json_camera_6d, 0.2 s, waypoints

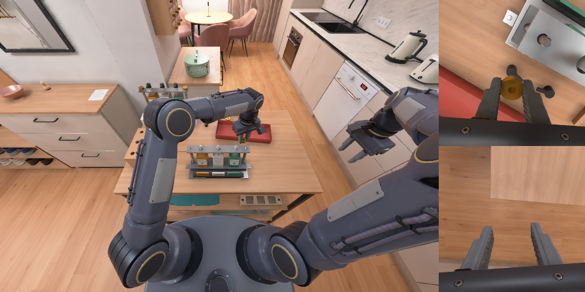R 478 30 545, -1 61 79, -17 -78 60, 45. L 116 -30 701, 1 60 80, -92 32 -23, 25. Base. Head 0 53. Camera 683, 0 -61 -80
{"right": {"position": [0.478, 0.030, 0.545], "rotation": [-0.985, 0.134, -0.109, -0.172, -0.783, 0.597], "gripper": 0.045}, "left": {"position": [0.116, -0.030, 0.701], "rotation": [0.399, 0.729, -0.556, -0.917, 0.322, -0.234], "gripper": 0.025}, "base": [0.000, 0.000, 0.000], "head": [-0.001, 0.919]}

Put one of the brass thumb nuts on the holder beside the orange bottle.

{"right": {"position": [0.478, 0.030, 0.545], "rotation": [-0.985, 0.134, -0.108, -0.172, -0.784, 0.597], "gripper": 0.045}, "left": {"position": [0.063, -0.047, 0.686], "rotation": [0.688, 0.576, -0.441, -0.725, 0.552, -0.411], "gripper": 0.013}, "base": [0.000, 0.000, 0.000], "head": [0.002, 0.918]}
